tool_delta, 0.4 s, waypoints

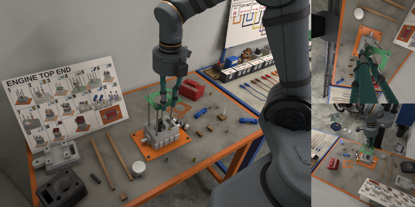R 48 450 534, 1 100 -2, -100 1 -1, 29. Base. Camera 684, 1 65 76, 100 -2 0

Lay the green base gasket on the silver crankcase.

R499501563500500500472 B500500500
